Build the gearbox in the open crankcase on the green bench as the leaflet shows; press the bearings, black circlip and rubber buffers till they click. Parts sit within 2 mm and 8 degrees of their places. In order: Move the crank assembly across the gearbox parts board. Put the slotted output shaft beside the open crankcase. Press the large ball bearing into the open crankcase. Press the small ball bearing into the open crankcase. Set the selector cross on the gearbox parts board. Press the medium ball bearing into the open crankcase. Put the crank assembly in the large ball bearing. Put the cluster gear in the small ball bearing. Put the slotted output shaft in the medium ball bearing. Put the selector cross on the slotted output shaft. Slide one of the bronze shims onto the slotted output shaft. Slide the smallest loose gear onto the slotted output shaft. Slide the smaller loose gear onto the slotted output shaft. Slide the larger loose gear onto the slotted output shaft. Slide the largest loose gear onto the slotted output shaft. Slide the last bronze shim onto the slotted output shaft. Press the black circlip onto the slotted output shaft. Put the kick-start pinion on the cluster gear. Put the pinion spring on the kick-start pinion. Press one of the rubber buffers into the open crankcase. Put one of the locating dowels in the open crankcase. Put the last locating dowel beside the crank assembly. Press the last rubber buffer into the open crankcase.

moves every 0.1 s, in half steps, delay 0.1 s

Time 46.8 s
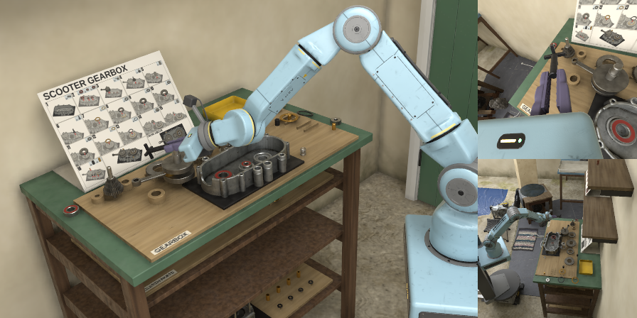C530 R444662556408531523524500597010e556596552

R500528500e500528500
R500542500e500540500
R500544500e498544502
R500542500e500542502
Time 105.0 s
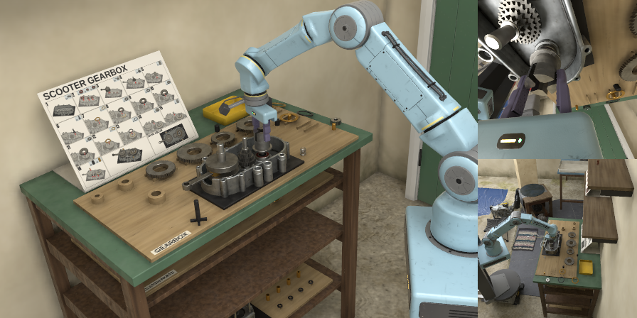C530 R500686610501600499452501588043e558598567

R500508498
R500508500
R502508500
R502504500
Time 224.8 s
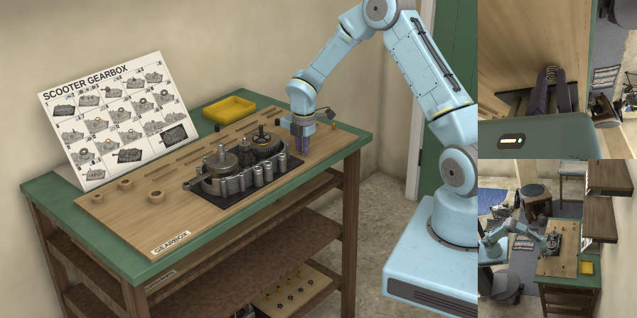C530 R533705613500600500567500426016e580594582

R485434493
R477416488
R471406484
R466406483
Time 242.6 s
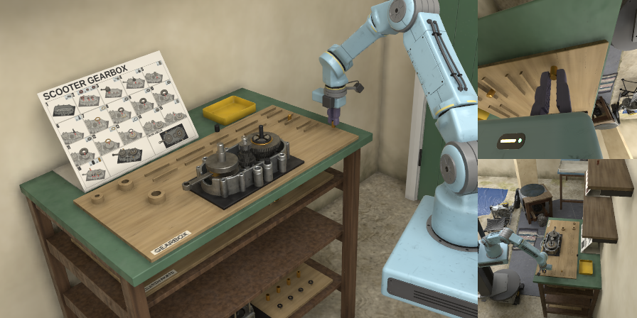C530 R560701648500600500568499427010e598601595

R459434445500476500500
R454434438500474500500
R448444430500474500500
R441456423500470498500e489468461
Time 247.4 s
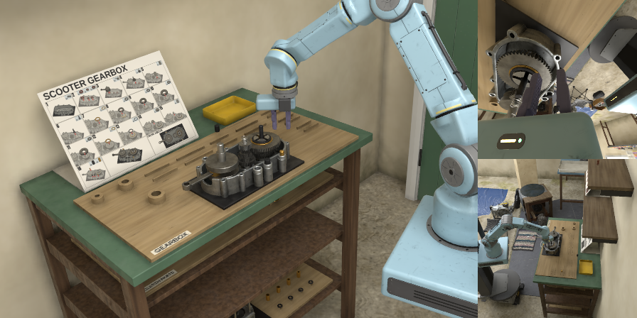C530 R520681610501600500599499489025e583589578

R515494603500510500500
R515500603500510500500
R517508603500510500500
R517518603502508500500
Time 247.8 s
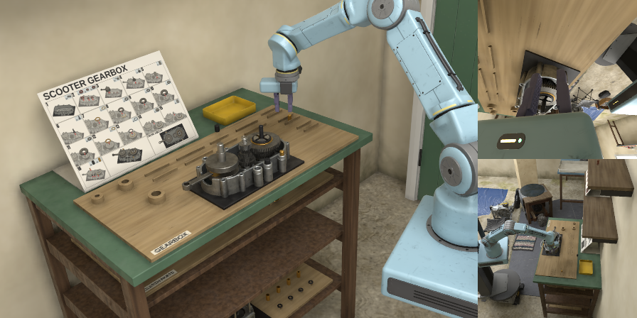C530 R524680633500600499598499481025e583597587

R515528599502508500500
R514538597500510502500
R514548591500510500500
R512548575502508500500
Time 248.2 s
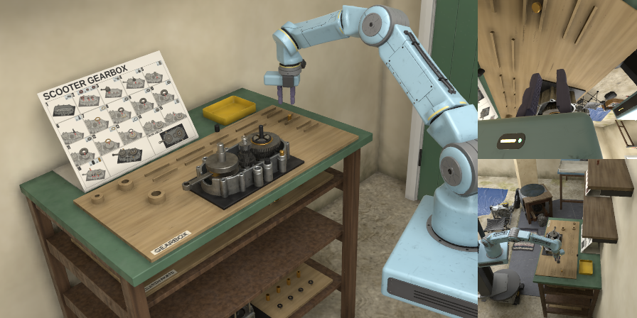C530 R527685655500600499597500475025e581612598

R509546561502506500500
R506534544
R502524528500502500500
R503510514
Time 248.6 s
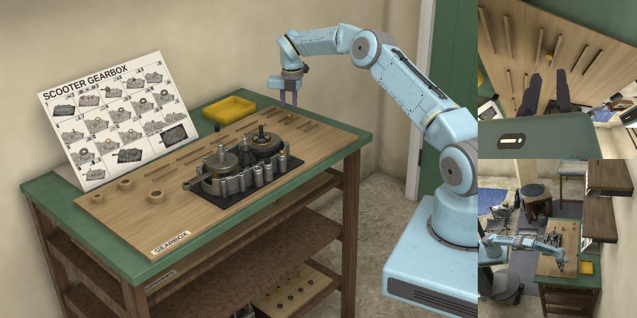C530 R529695669500600499595500470025e577629604

hold
hold
hold
R498520496
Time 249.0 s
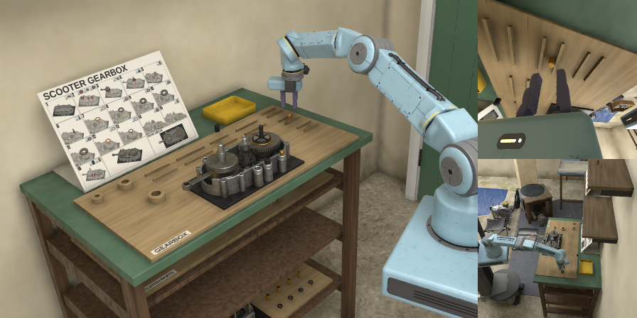C530 R530696671500600500595500470025e576631605

R497540494502500502500
R494542499
R490530503
R490518503
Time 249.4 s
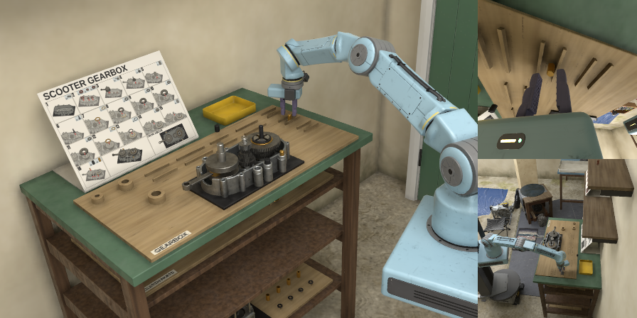C530 R529703670499600500595501470025e576633606

hold
R502498500
R500498500500500500482
hold
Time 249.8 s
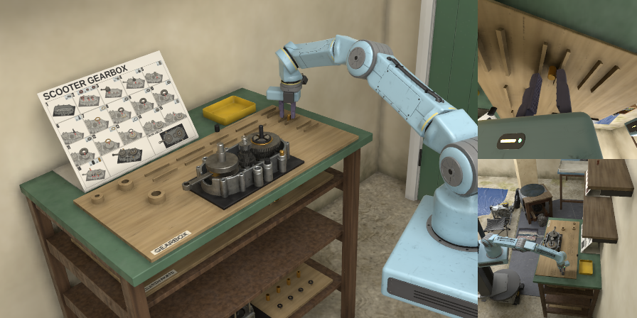C530 R528705671499600500595501470025e575635606

R500500500
hold
hold
hold
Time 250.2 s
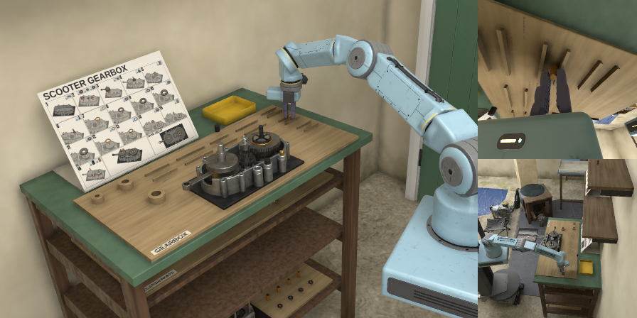C530 R528705671499600500595501470011e575635606

R500498500500500500495
R496486496
R491470489500498500500
R477458470500496500500
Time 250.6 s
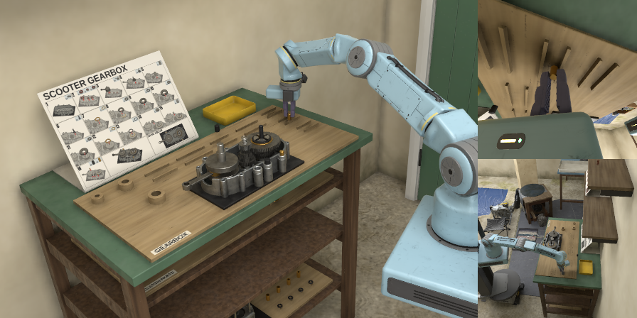C530 R527703670499600500595501470010e575634606

R462454453500496498500
R449450438500494498500e485452471
R442450429500492500500
R441456425498492500500
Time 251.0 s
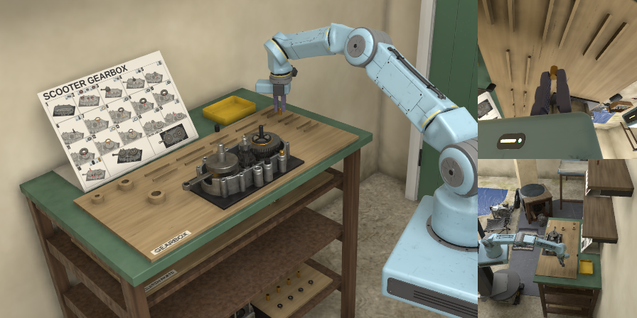C530 R518692659500600501597500474010e573625601

R435462421498494500500
R435474421500494500500
R435482419500492500500
R433490417500492500500
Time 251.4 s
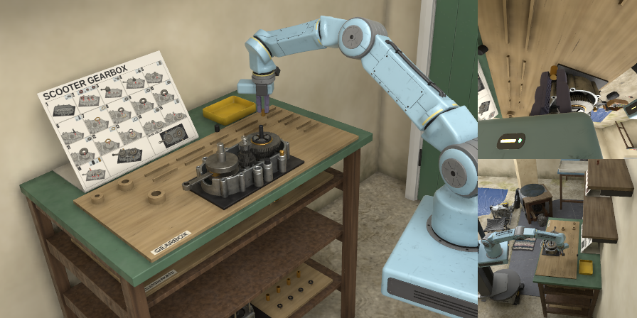C530 R504685642500600500598500479010e568616593

R433496417500492500500
R433498415498492500500
R433502417498492498500
R433504419500492498500
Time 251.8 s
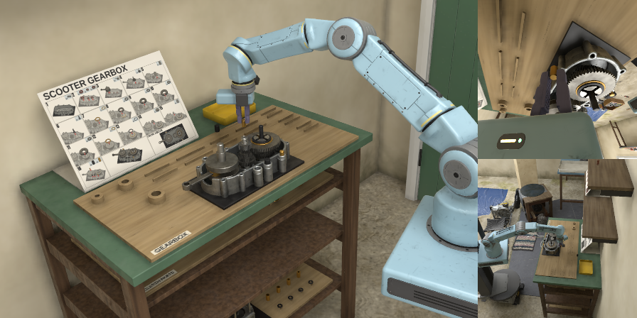C530 R489684623500600500599500485010e559613585

R433506417500492500500
R433508417500492500500
R437510421500492500500
R442510429500494500500
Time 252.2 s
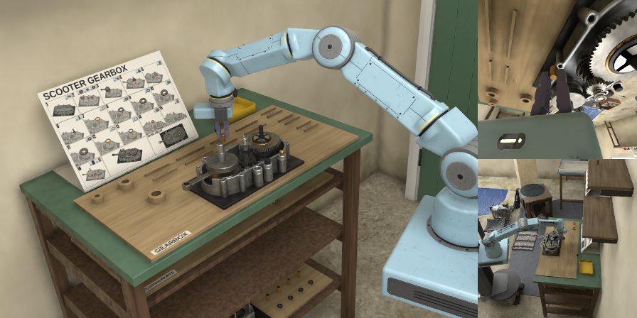C530 R475686606501600500600499491010e549614577

R451508438500494502500e466518477
R464508457
R478506474500498500500
R489504485
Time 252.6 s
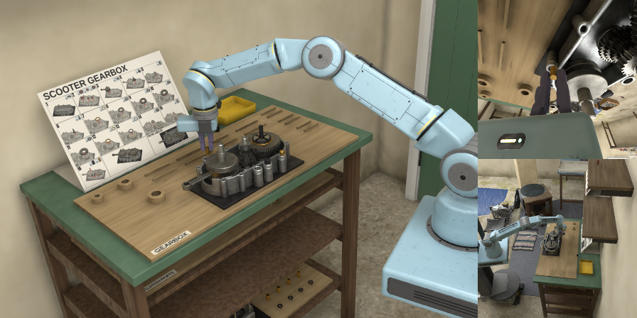C530 R465687594501600500600499495010e542618571

hold
hold
hold
R498502502498500500500
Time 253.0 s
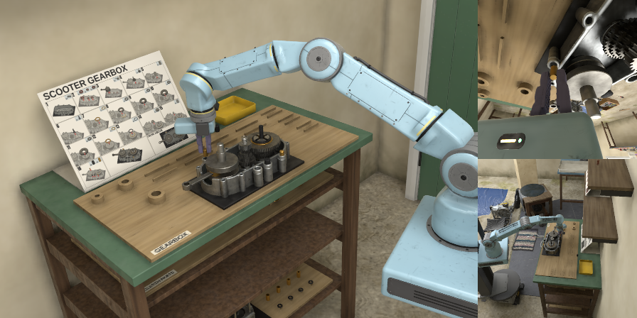C530 R464688593501600500600499495010e540619570

R498506502
R498510502
R500510500500500498500
R500510500
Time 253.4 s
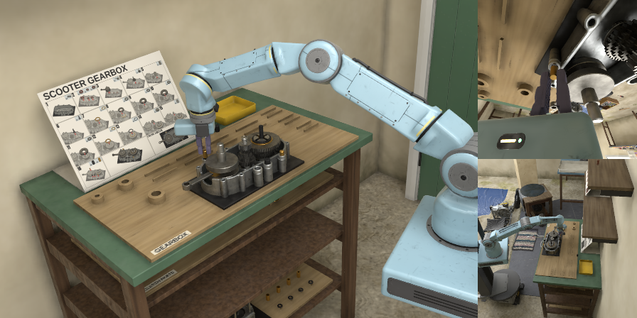C530 R464689593501600499600499495010e540620570

R500510500
R500510500
R500512502
R500510502
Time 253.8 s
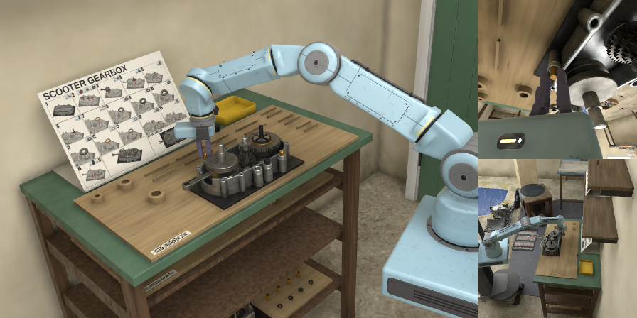C530 R464691593502600499600498495010e539621570

R500510502
hold
hold
R500502502
R500500502500500500514
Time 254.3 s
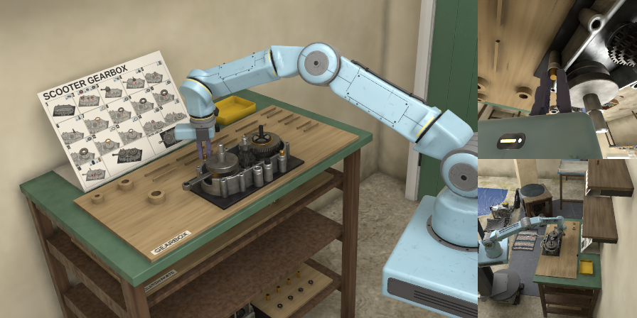C530 R464692593501600499600499495010e539622571

R500500502500500500508
hold
R500500498
R500498498
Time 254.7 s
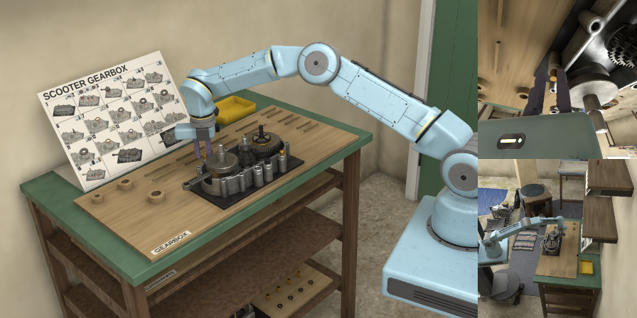C530 R464692593501600499600499495018e539622571

R502484500
R504470506502500500511
R506474524508498501500
R506484544514494503500
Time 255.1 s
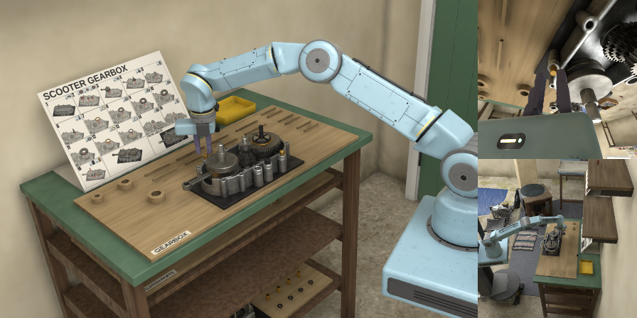C530 R464689593501600500600499495018e540620570

R506494570522492504500
R508498592529492508500
R509500600533490507500
R511498603535490505500
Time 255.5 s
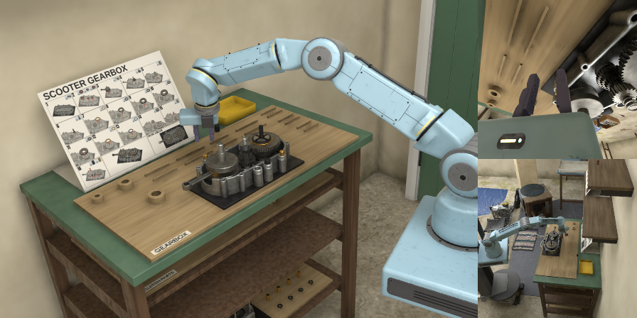C530 R466687611497598518600503502029e542619572

R511500603535490505500
R511502603535490505500
R511508601536490503500
R509516602536490503500
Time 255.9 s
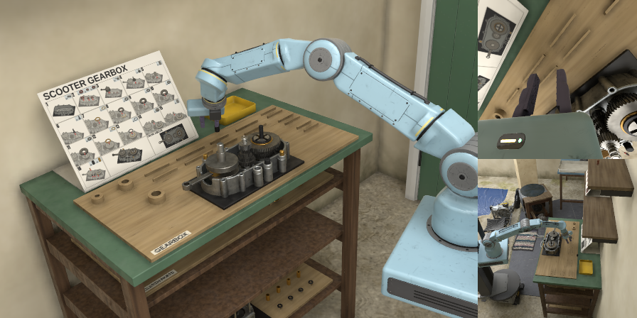C530 R468687630492592539599505510029e544620575

R509524602536490503500
R511532599536492503500e500542528
R507536586532492503500e498544524
R506536572526494502500
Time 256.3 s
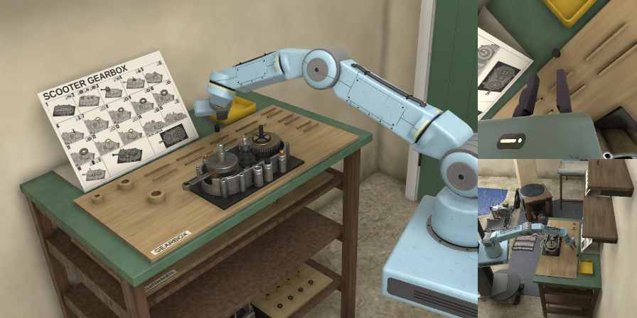C530 R470692652487578561598502518029e544627580

R504528552520496500500
R503520532512496501500
R501512514506498501500
R500504504
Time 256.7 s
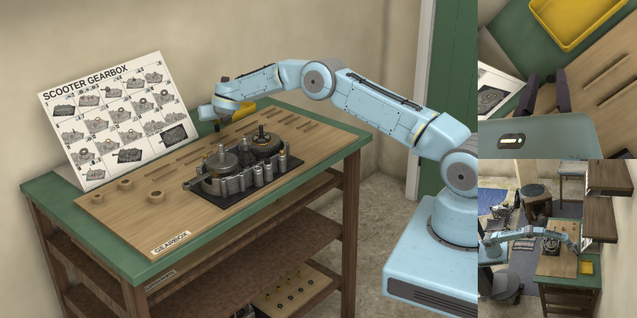C530 R472698665484568572598500522029e542635583

hold
hold
R496512494
R493522487
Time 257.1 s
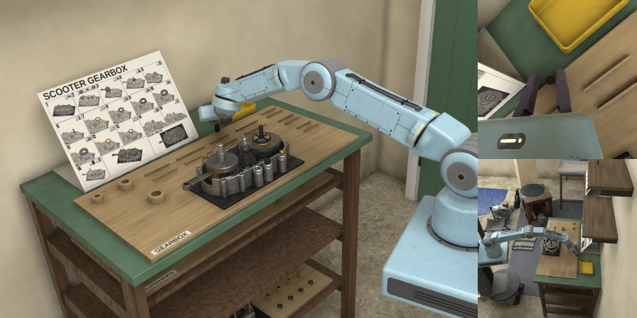C530 R471698665484567572598500522029e542636583

R489526493
R488520503
R492514505
hold
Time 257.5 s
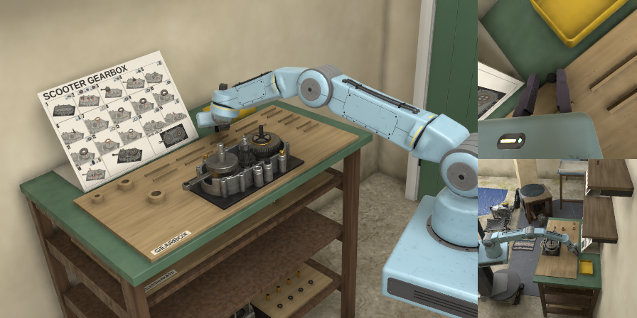C530 R469704664484567572598500522029e540640582

hold
R500500500500500500479
hold
hold
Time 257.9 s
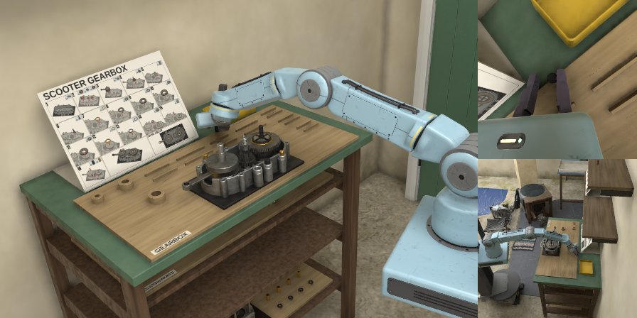C530 R469703664484567572598500522026e540641582

hold
hold
hold
R500496500
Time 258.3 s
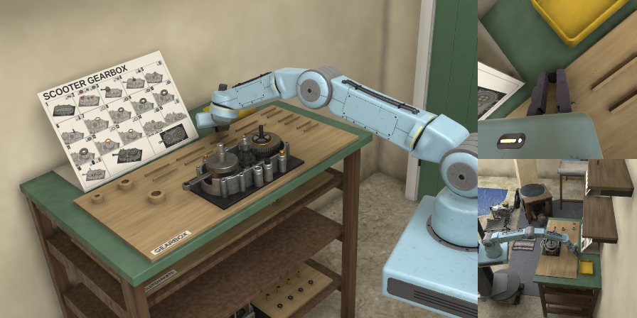C530 R469703664484567572598500522014e540641582

R502482496
R503462488
R510442471
R514430457
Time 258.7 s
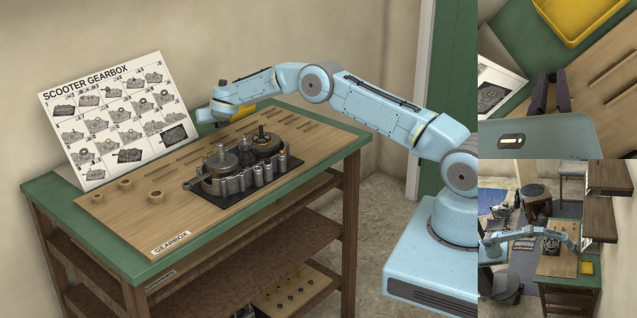C530 R470698662484567572598500522014e541637582

R519422446500500498500
R521420440
R522426432
R526432426
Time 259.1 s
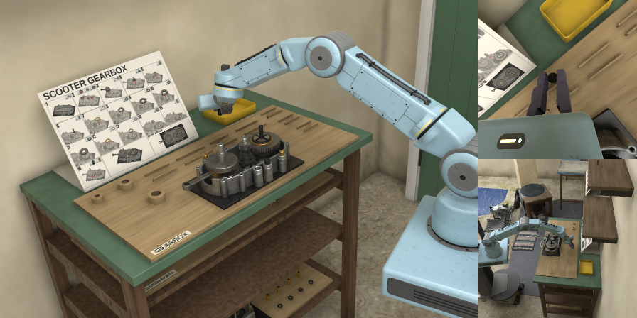C530 R474681650484567573598500522014e545616574

R529444417
R530456411e532426447
R532470405
R534484403
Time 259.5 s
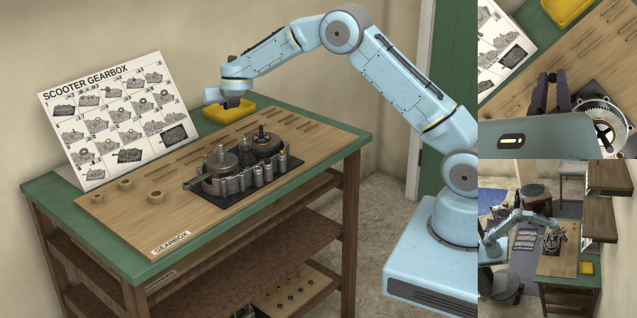C530 R481669631484567573598500522014e552598562

R532494401
R534500401500500498500
R534502401
R533504399
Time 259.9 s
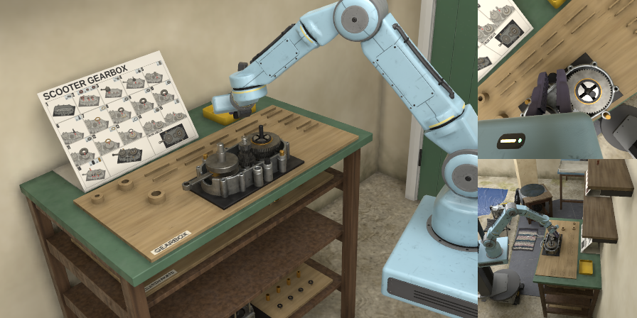C530 R488668610484567573598499522014e557587549

R534506401498502498500
R534512401
R530528409
R527548419
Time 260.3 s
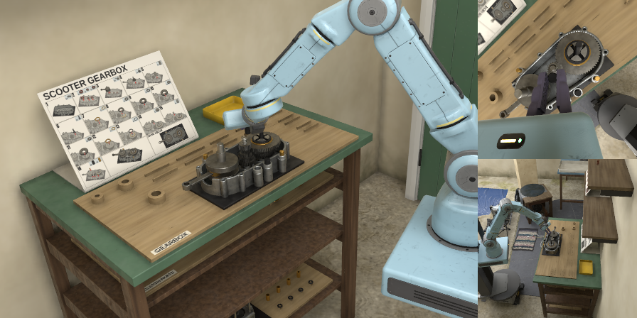C530 R495669591485567572598499522014e562580538

R519560442500500498500
R511564465e468522501
R505554484
R503536494
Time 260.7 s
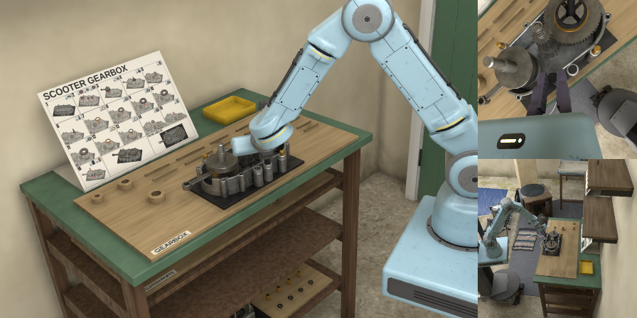C530 R499682577485567572598498522014e557582534

R502516498
R500506500
hold
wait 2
R500504500
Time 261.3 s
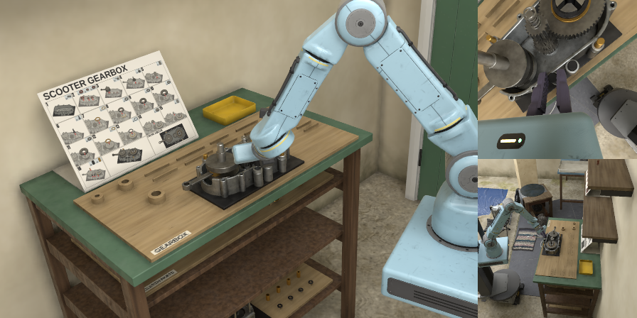C530 R499685577485567572598498522014e554584535

R500508500
R500510500
R500510500502498500500
R500512502
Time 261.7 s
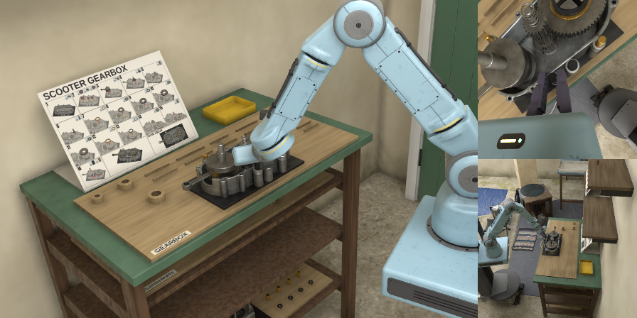C530 R499687577485567572598499521014e553585535

R500512500500500500500
R500510500
R500510500
R500510500
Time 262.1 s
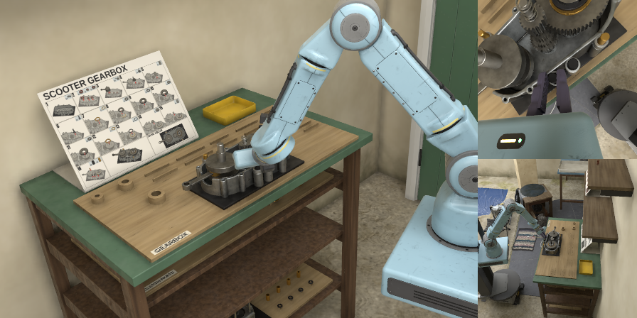C530 R499689577485567573597498522014e552586535

R500510500
R500512500
R500514500
R500520500
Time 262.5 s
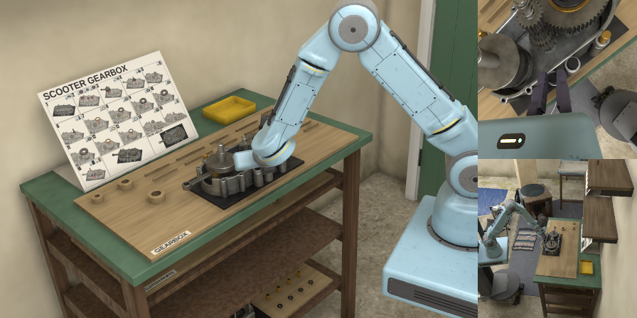C530 R499690577484566573598499522014e551587535

R500524500
R498500500498500498500
hold
hold
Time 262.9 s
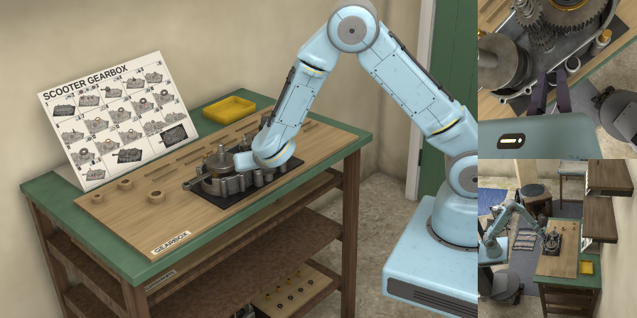C530 R499691577485567573598499522014e550587535

R500500500
hold
hold
R500500500500500498514
R500500500500500498508
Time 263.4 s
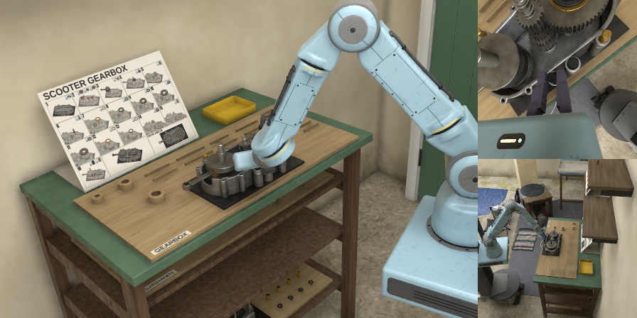C530 R499691577484567573598499522014e551587535

hold
R500500500
hold
R504500500
R504500502
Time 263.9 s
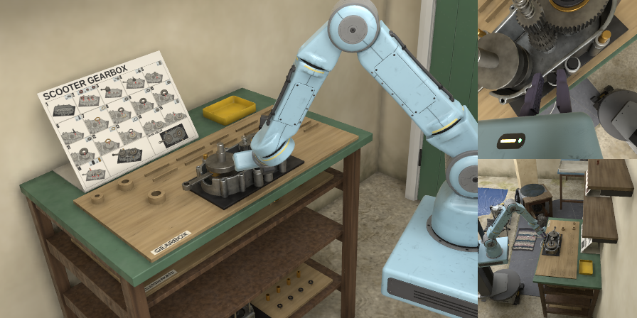C530 R499691577485567573598498522022e551587535

R504500502
R500496500
R500482500
R500474500
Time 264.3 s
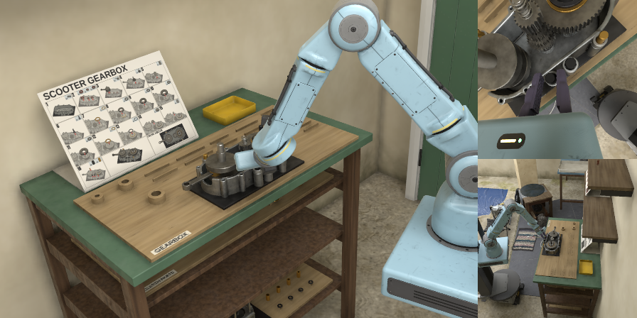C530 R500690577485567573598498522022e551587535

R500482500
R498496498
R492500497
R486500495
